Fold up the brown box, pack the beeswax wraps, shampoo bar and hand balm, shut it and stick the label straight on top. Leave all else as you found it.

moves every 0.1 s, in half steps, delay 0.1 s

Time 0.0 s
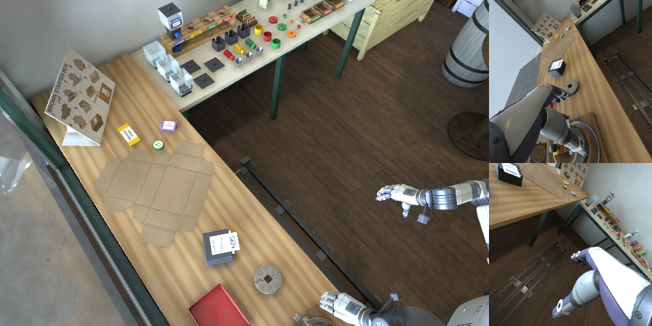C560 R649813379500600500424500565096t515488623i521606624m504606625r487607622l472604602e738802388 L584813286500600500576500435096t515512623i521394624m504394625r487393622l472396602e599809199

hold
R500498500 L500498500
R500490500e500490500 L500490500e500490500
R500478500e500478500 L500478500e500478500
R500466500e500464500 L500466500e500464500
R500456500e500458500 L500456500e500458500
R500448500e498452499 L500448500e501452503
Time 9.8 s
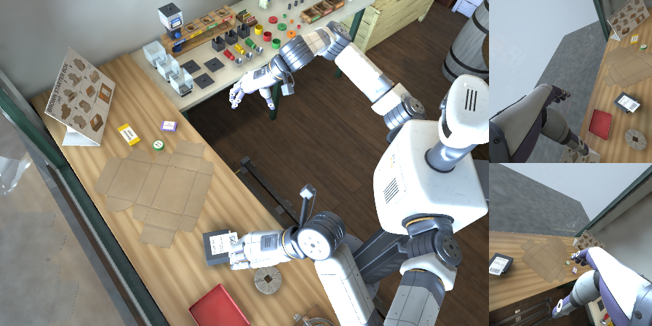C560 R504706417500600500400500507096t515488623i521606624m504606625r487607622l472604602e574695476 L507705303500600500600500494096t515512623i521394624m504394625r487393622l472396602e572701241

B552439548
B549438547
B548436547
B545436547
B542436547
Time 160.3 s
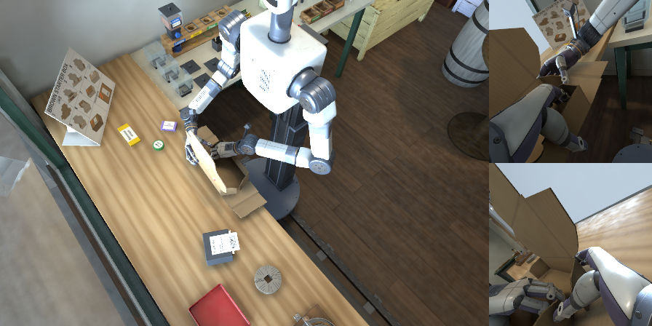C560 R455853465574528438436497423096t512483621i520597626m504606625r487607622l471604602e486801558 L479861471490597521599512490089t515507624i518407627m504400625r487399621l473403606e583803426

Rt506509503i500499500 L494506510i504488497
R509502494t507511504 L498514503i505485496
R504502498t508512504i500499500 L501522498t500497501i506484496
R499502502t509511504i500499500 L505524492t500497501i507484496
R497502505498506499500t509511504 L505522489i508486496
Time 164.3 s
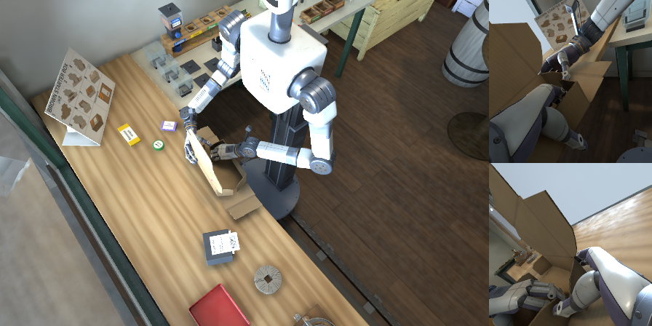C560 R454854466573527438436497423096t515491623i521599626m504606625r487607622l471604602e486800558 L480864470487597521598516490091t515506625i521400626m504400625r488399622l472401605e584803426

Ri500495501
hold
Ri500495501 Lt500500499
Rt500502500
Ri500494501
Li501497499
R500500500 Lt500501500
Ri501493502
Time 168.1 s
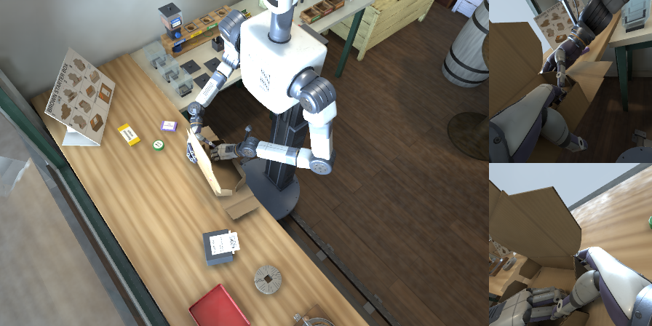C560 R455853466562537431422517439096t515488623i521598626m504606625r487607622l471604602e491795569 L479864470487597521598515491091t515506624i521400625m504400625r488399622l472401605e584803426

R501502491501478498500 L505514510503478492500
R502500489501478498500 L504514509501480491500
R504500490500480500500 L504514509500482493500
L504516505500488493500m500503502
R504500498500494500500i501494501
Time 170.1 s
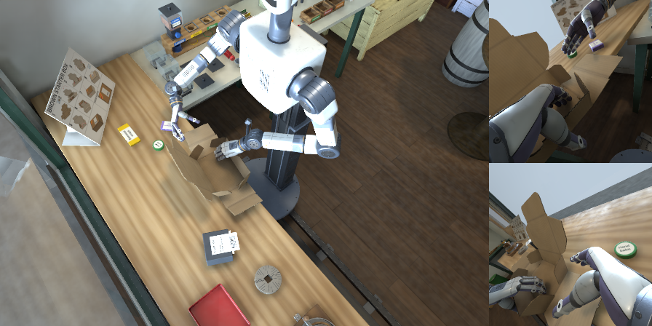C560 R438840494576541449440512421096t515488623i521601626m504606625r487607622l471604602e474784582 L484860469485598516598513513080t515504624i521409626m503409626r488408622l472408608e594800444

R527472588487448539500i501505499 L559478436479470496500i500511500m500512500r500512500l500513501e561462550
R528476586487446539500 L555480440481472497500i500511500m500511500r500506500l500506500
R528478586487448539500 L543486451482480498500t500491501i500501500m500500499r500503500l500501500
R528478586488448542500 L524492473489488498500t500497500i500503500m500504500r500503500l500503500
R530478583489448540500 L508498491496496500500t500497500i500506500m500506500r500505500
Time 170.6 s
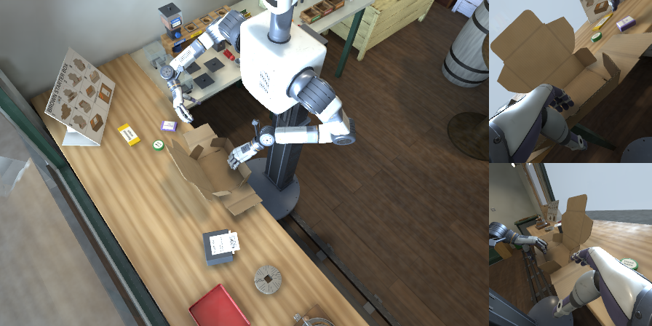C560 R444832520573565478482487402096t515488623i521606624m504606625r487607622l471604602e473771593 L498854453487599496593514533065t515502625i521422626m504422625r488422622l472419609e608791456

R530478580488450537500 Lt500499499i500506500m500505500r500505500l500504500
R523484562492462528500 Lt500498500i500506500m500506500r500505500l500504500
R513492536495478516500 Lt500497500i500506500m500506500r500505500l500504500
R504498509 Lt500496500i500506500r500505500l500505500
Li500507500m500506500r500505500l500505500
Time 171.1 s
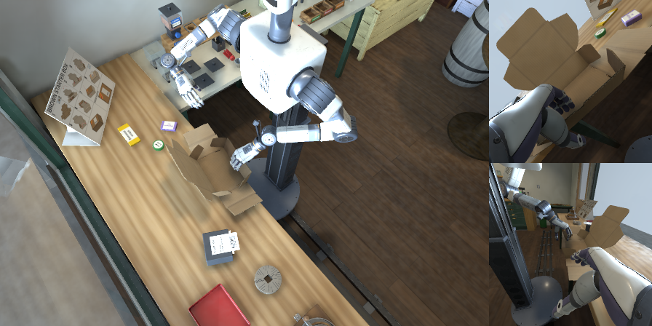C560 R449829535559580493517480404096t515488623i521606624m504606625r487607622l471604602e476764599 L499854453487599495593514534055t515499625i521430626m504430626r488429622l472426609e609791456

Lt500497500i500507500m500506500r500505500l501505500
Lt500496500i500507500m500506500r500505500l501506500
Lt500495500i500507500m500506500r500505500l500505500
Lt500494500i500507500m500506500r500505500l500505500
Lt500494500i500507500m500506500r500505500l500505500
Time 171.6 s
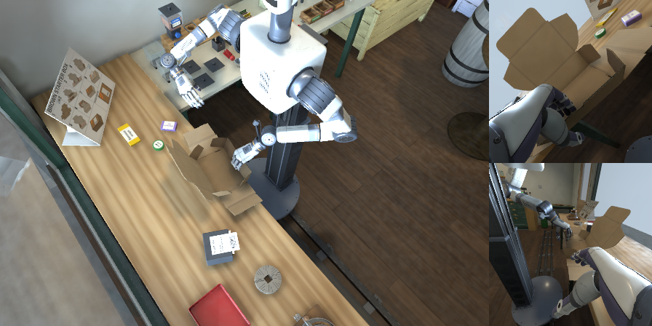C560 R449829535560580493517479404096t515488623i521606624m504606625r487607622l471604602e475764599 L499854453487599495593514534039t515493625i521440626m504439626r488436622l473434609e608791456

R500500500 Lt500491500i500507500m500506500r500505500l500506500
Lt500491499m500506499r500505500l500506500
Lt500490499i500504499m500505499r500505500l500506500
Lt500491500r500505500l500506500
Lt500492500r500505500
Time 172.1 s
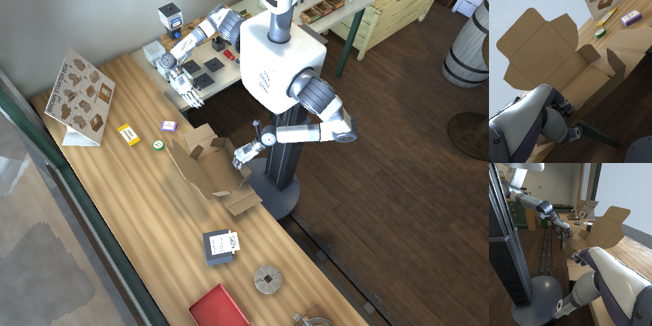C560 R449829535560580493517479404096t515488623i521606624m504606625r487607622l471604602e475764599 L499854453487599495593514534018t515481624i521449626m504448625r488444622l472442610e608791456

Lt500493500
Lt500493500
Lt500493500
Lt500493500
Lt500493500
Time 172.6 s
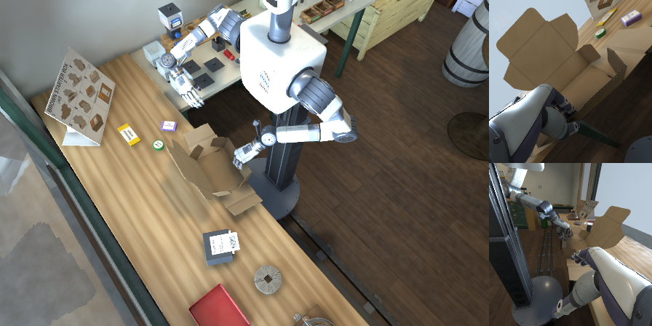C560 R449829535560580493517479404096t515488623i521606624m504606625r487607622l471604602e475764599 L499854453487599495593514534006t515470624i521450625m504449625r488449622l472447609e608791456

Lt500494499i500503499r500504500l500504500
Lt502483494i499510496m500504498
Lt503474488i499516492m501507496
Lt503471486i498519491m501507496
Lt503472487i499520490m501507497
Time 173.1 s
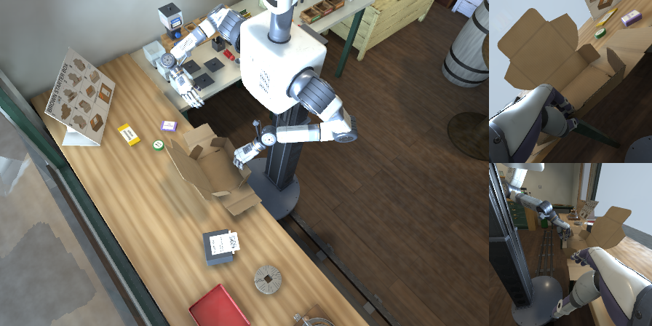C560 R449829535560580493517479404096t515488623i521606624m504606625r487607622l471604602e475764599 L499854453487599495593514534000t515464624i520450625m504451624r488452622l472450610e609791456

Li500521490
hold
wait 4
L501500503
hold
hold
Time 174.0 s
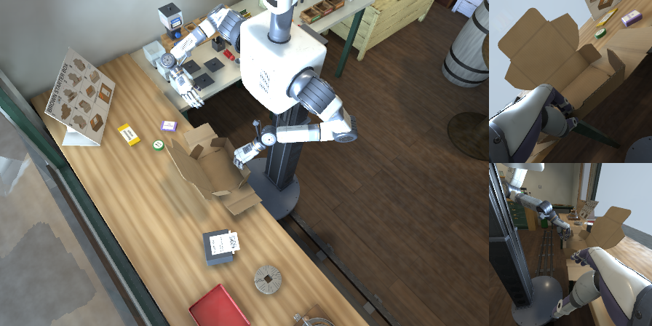C560 R449829535560580493517479404096t515488623i521606624m504606625r487607622l471604602e475764599 L499854453487599495593514534000t516463623i520450625m505452624r488453622l472451609e609791456

hold
L502500504500492500500e500498504
L506500506500484500500e499498513
Re496494502 L506500509501480498500e497498517
L505500510501478498500e496500514
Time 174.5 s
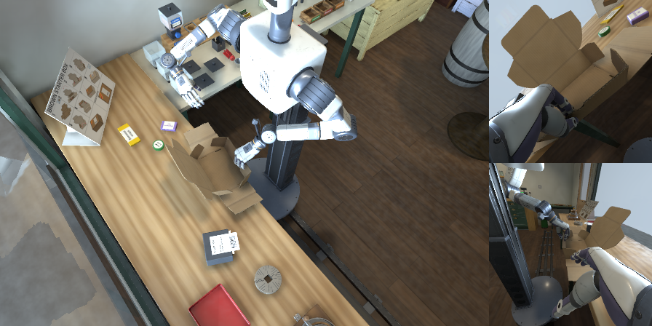C560 R449829535560580493517479404096t515488623i521606624m504606625r487607622l471604602e475764599 L499854454487599494590514540000t516463623i520450625m505452624r488452622l472451609e608790458

L505500510500478500500m500508496r501505497e494500510
L505502508500480500500e493502507
L504500505500488500500e495502504
Li498518491m500508495
hold
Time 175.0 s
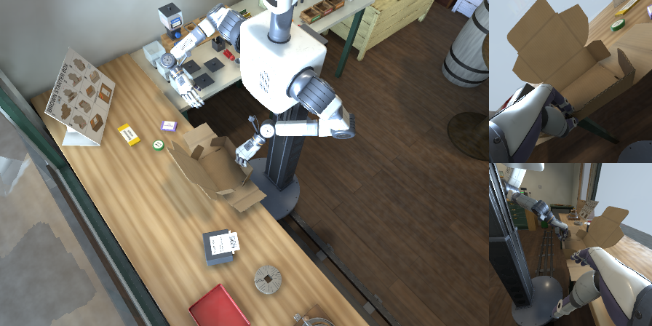C560 R449829535560580493517479404096t515488623i521606624m504606625r487607622l471604602e475763599 L500853456488599493584514553000t515464623i520451625m505451625r488452622l472451609e607791460

hold
hold
Rt517508502i500507497m500503500
Rt548538497i502515493m500512498r499507497l499502499
Rt560569479i504528482m500533489r498515494l497504497
Rt539590460i504527480m500535485r496530483l493511492
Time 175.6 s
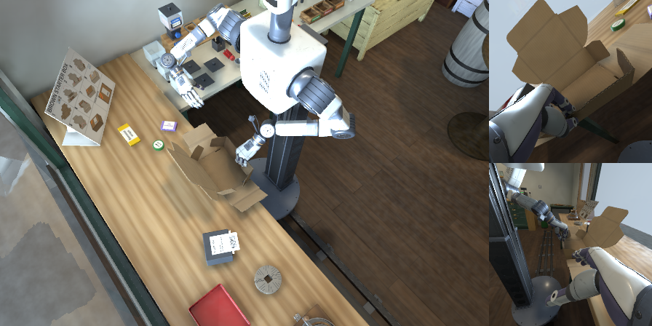C560 R449829535560580493517479404094t547507624i522616620m504614624r487610621l471605602e475763599 L500853456488599493584514553000t516464623i522451625m506452624r488453621l472451609e607791460

Rt498584453m500532481r496531478l490516485
Rt478554468m500515488
Ri501506493m500509491r499509491l495507492
Rr499503497l498504496
Rt496502500 Lt502479492i497513494m499507496r501503498
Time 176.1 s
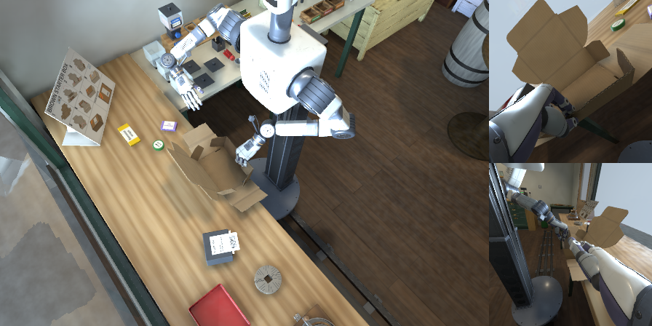C560 R449829535560580493517479404029t558603575i526641599m504652603r483644598l461619590e475763599 L500853456488599493584514553000t516464623i522451625m506452624r488453621l472451609e607791460

Rl499503497 Lt501493498i499505498m499502499r500501499
Rl499502497 Lt500501500i500499500m500499500r500499500l500499500
Rt499500499l499502497 Lt499502499i497494501m501496500r500496501l500496500
Rt501500499l500501498 L500502500t499504499i499494500m501494500r499494501l499495500
Rt500500499 Lt499516500i500480500m501478501r500478500l499479500
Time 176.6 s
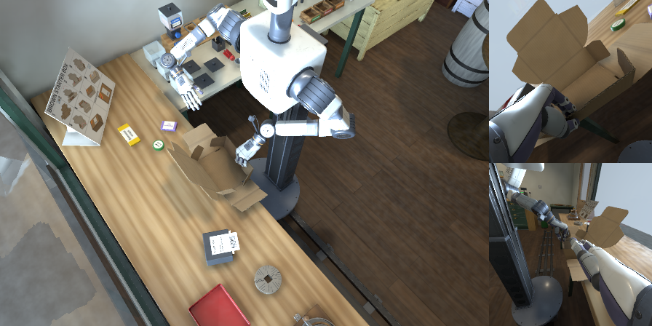C560 R449829535560580493517479404029t555604575i526643597m504653602r482645597l460621588e475763599 L500853456488599493584514553003t516467624i523449625m506450624r488451622l472449609e607791460

Lt499527500i501467500m500469501r500471501l501474501
Lt500530501i500462500m499467501r499460500l500465499
Lt500529500i498465499m498467501r500463500l500468495
Li498478499r501477500l500479494
Lt499513498m498482499r501488499l502488495
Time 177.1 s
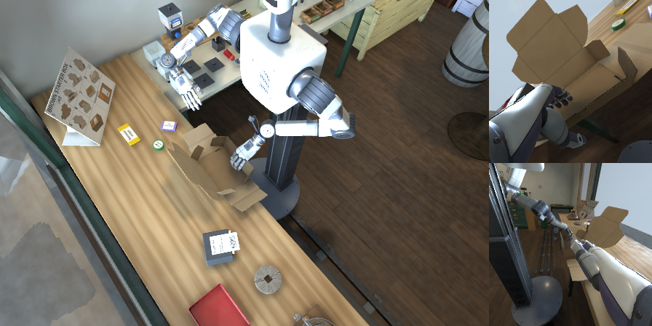C560 R449829535560580493517479404030t555604574i526643597m504653602r482645597l461621588e475763599 L500854456488599493584514553084t516503625i522403626m505406626r487403623l471406608e607791460

Li499495499m499491499r500493499l501493496
Ll500493496
hold
Lt500501500
hold
hold
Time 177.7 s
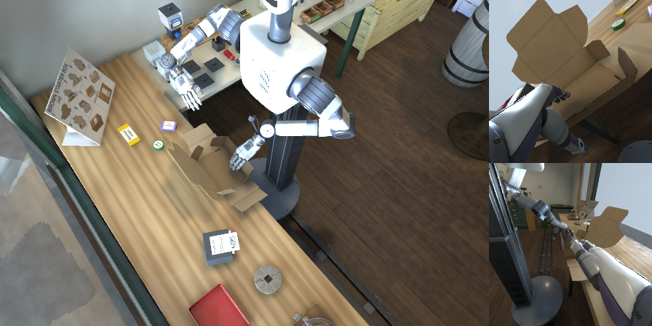C560 R449829535560580493517479404030t555604574i526643597m504653602r482645597l461621588e475763599 L500854456488599493584514553096t515512623i521395624m504394625r487393622l473399604e607791460

hold
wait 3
L497502501502504501500e499504483
L496504502504508500500e499508468
L496506502504510500500
L496504502504510500500
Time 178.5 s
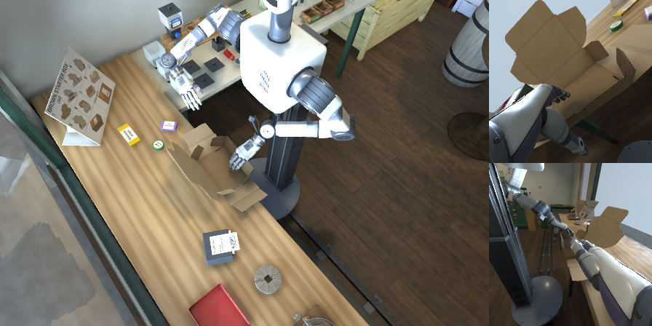C560 R449829535560580493517479404030t555604574i526643597m504653602r482645597l461621588e475763599 L500854456488599494585514551096t515512623i521395624m504394625r487393622l473399604e607791457

L497504505505510503500
R503504502498502503500 L495504504505510503500
R522524507495514516500 L497506505504510500500
R543544515489528529500 L496506502504510500500
R557558522486538536500 L498504503506510502500
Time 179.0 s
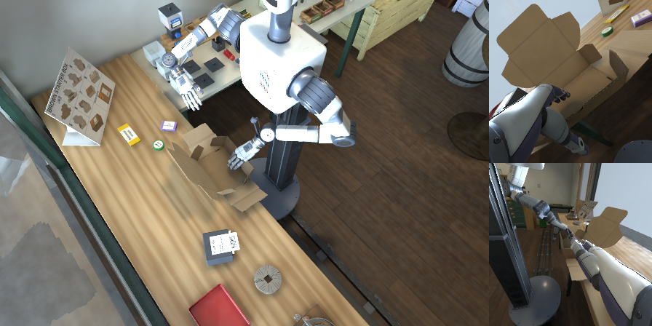C560 R450831535556582490515478403030t555604574i526643597m504653602r482645597l461621588e478763600 L499855457486599499589513544096t515512623i521395624m504394625r487393622l473399604e607793451

R561560524484540540500 L498504503505510503500
R560562521486540541500 L498504503505510503500
R558564520486540541500 L496506502504510500500
R559574516486540541500 L494506501504512500500
R557582510487538539500 L495506504504510500500
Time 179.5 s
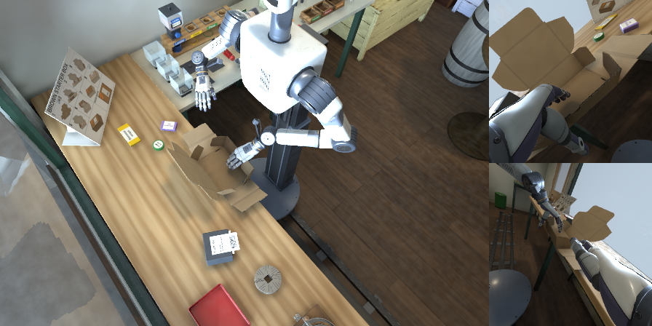C560 R463846540520592466491467406030t555604574i526643597m504653602r482645597l461621588e517767594 L498857458485599504592513537096t515512623i521395624m504394625r487393622l473399604e607794445

R546594498491528530500 L499506502504508500500
R533606485493518519500 L500506500
R517614473496508510500e481564443 L498508499501504498500
R508612472e461562457 L496508500
R499604478 L497506498
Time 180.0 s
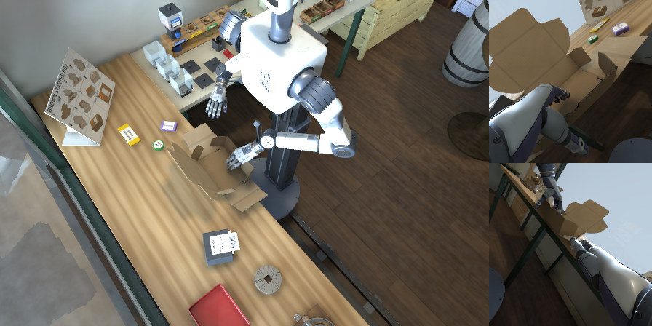C560 R472870538490590457479456413030t555604574i526643597m504653602r482645597l461621587e532779575 L498858459485599508594512531096t515512623i521395624m504394625r487393622l473399604e606795440

R496586488 L501506498500502500500
R496552495 L502506497501504498500
R498520499 L501506498
L499506497501504498500
L500506500
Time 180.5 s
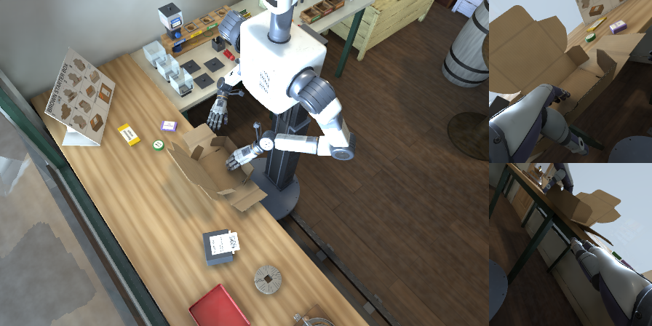C560 R472888535490590457479456413030t555604574i526643597m504653602r482645597l461622587e523790568 L497860458487599509595510529096t515512623i521395624m504394625r487393622l473399604e605795438

Rl499502497 L499506497
L501506498499502497500
L499506497499504497500
Rl500502498 L499508497
L498514499
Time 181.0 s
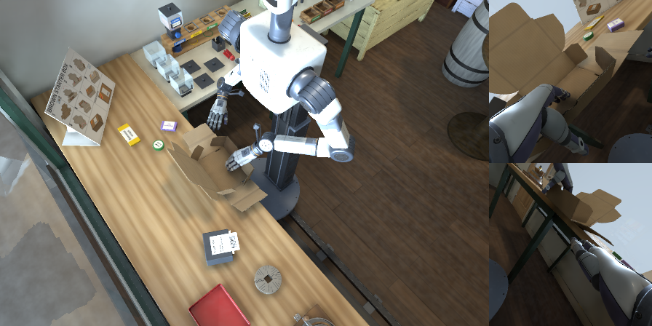C560 R472887535490590457479456412030t555604574i526643597m504653602r482645597l460621587e523789568 L497861458488599509596509526096t515512623i521395624m504394625r487393622l473399604e604796435

L498520499
Rl500502498 L498522499
L503522499
L507526500e497502493
L507530500t500498501i500502501m500502501r500503500l499499499e494502491
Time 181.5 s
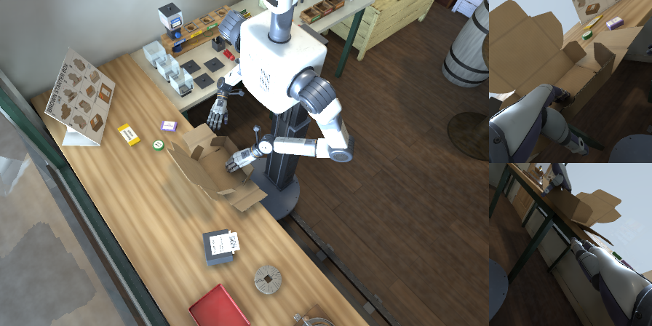C560 R472887535490590457479456412030t555604574i526643597m504653602r482645597l460624585e523789568 L497864457487599509596511526096t515512623i521395624m504394624r487393622l473399604e603796436

L504528498m499504502e491506492
L499524497e488506493
Lm499506503e486508489
hold
Lm499505504
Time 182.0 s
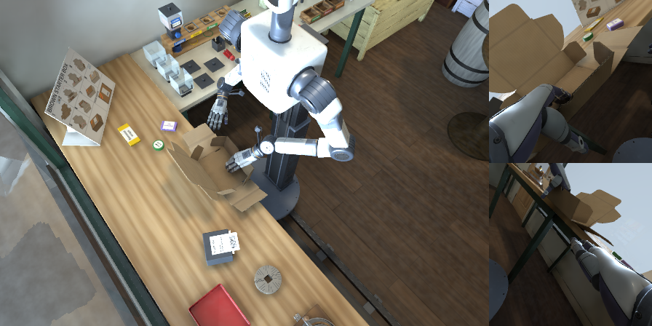C560 R472887535490590457480456412030t555604574i526643597m504653602r482645597l460624585e523789568 L497865457483598507596514526096t515510624i521397625m505394623r487396622l472401605e604796437

Lm498505504
Lm498505504
Lm498505504
hold
R496500500 Lm499506504
L504526498
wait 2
R480502487
R460502473
R448500462
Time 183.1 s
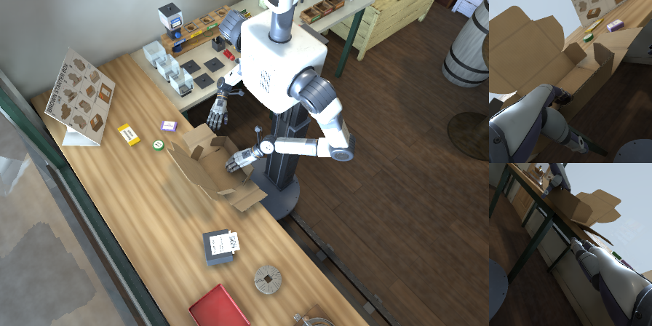C560 R471888535490590457479456412030t555604574i526643597m504653602r482645597l460624585e522790568 L497864457483598507595515526096t515510624i521397625m504396625r487396622l472401605e604796437

R449498461
R456488465
R466474471500498500500e492492521
R477452483497492501500e495474546 Lm499505502
R485436490496484500500
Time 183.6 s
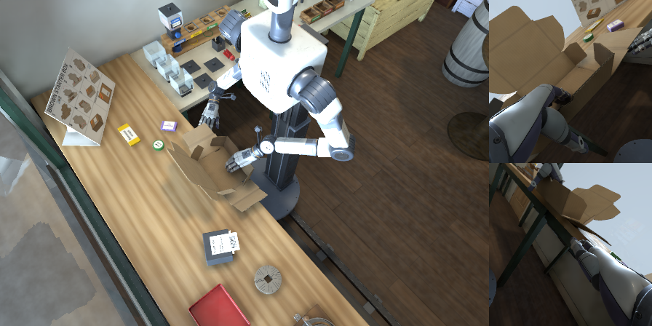C560 R460885526490590457480456412030t555604574i526643597m504653602r482645597l460624585e518792568 L497864457483598507595515526096t515510624i521397625m504396626r487396622l472401605e604796437

R480426487494474501500
R473426476493468500500
R470430462493468500500
R469434448494468498500 Lm498506502
R475442439496466500500i500500501
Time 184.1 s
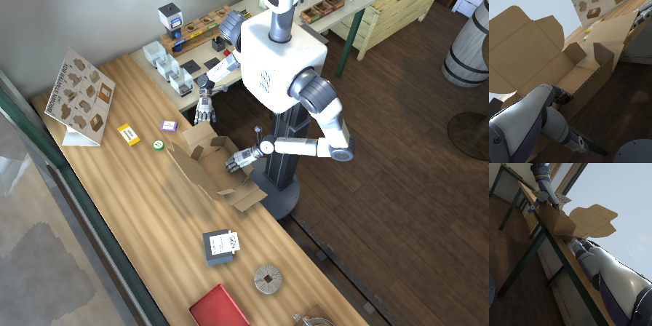C560 R455868521500588452499452412030t555604574i526643597m504653602r482645597l460624585e512786579 L497865457483598507595515526096t515510624i521397625m504396625r487396622l472401605e604796437

R480452438496462500500i500501500
R486460439497460498500m500500501e425506507 Lm499506503
R492468441497460498500
R499476438497460498500m500501499
R505482432497460498500
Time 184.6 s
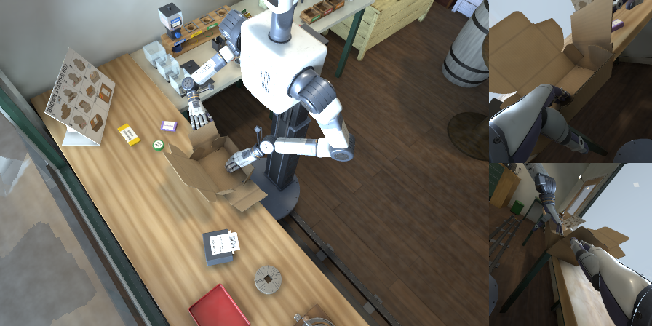C560 R452856506516586452527450418030t555604574i527644597m504652604r482645597l460624585e495787581 L497865457483598507596515526096t515510624i521397625m504396625r487396622l472401605e604796437

R514486426502462501500m501501498
R521490421507468504500m501502497
R533496421515480510500 Lm499506504
R538500429520492513500m501502498
R528500456515498510500
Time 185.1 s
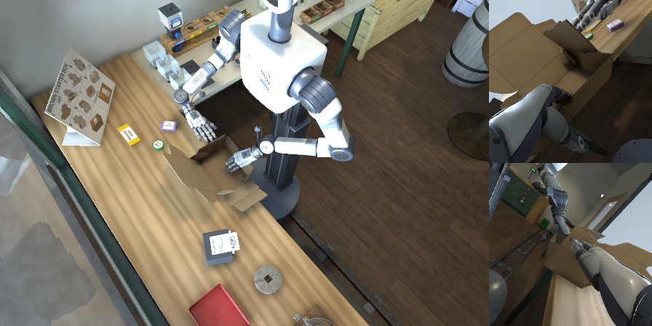C560 R457853489526589462551454427030t555604574i526644597m504653602r482645597l460624585e483792574 L497865457483598507596515526096t515510624i521397625m504396625r487396622l472401605e604796437

R510500480 Lt500499500
hold
hold
Lt500501500m499506502
Rm500499501
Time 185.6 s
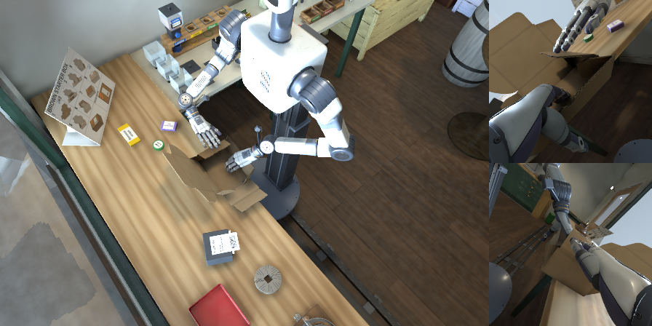C560 R461853484523592468553461425031t555604574i526644597m505654601r482645597l460624585e483792573 L497864457483598507595515526096t515509624i521397625m504396626r487396622l472401605e604796437

hold
Rm499499502
Lt500499500
hold
Rm499499501
Lm500507502
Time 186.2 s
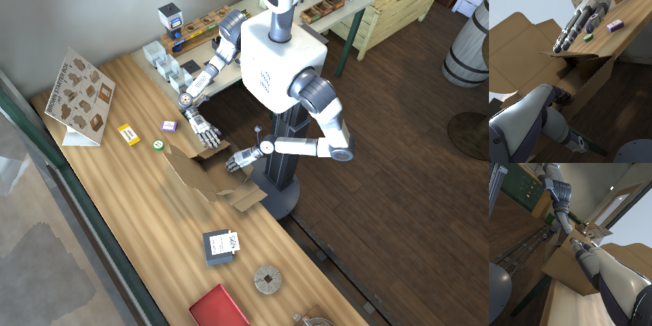C560 R461853484523592468553460425031t555604574i526644597m505654601r482645597l460624585e483792573 L497865457483598507595515526096t515510624i521397625m504396625r487396622l472401605e604796437

hold
R489502514497502498500m500500499
R471502546488506493500m500499500
R456508577486514489500m500498502 Lm499507503
R454518592486522489500
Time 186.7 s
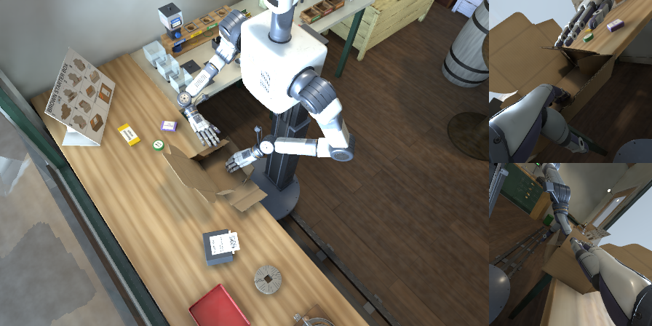C560 R459852487524590464551456426031t555604574i526644597m504656599r482645597l460624585e483791575 L497865457483598507595515526096t515510623i521397625m504396625r487396622l472400605e604796437

R460524593490530494500
R471528583497536498500m500498503 Lt499499499
R475524574502538497500
R469516568504538493500m499500500 Lt500498500
R451490554505534482500m500501499 Lt500497501
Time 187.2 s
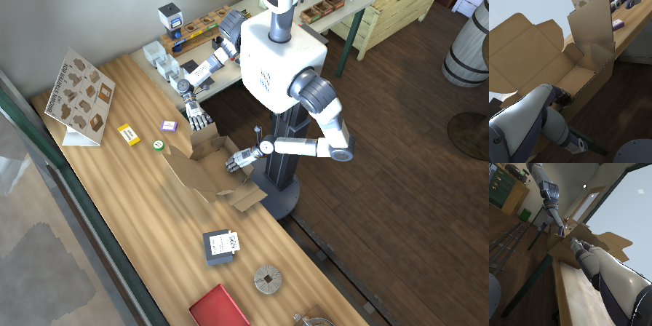C560 R450857508518586452528448419030t555604574i526644597m504652603r482645597l460624585e492787581 L497865457483598507595515526096t515509623i521397625m504396625r487396622l472400605e604796437

R434460534504526464500 Lt501500501
R417446504503516450500 Lm499507504
R413458476507508440500
R418486446511498438500
R429512425512490439500
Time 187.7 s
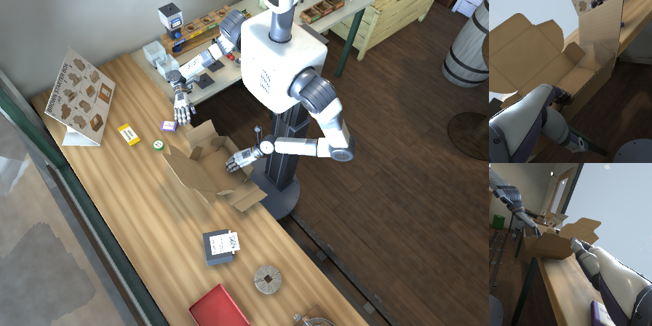C560 R435849514535579450495449414030t555604574i526644597m504653602r482645597l460624585e482786581 L497864457483598507595515526096t515509624i521397625m504396625r487396622l472400605e604796437

R436526414513486442500 Lt500501500
R444530420513486449500
R457522440509490463500 Lm499507502
R476512466506496480500
hold
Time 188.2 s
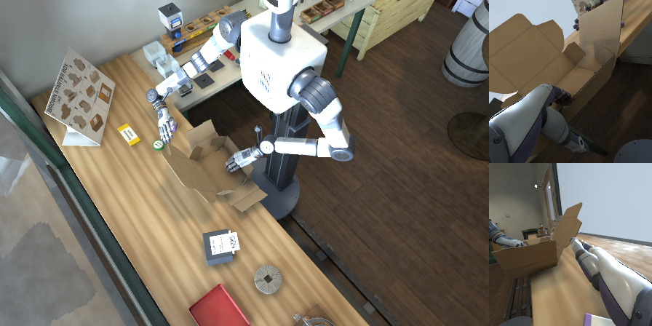C560 R422852497572559463483463409030t555604574i526644597m504653602r482645597l460624585e453791555 L497864457483598507595515526096t515510624i521397625m504397626r487396622l472400604e604796437

R499502502502500501500 Lm499506502
hold
hold
hold
hold
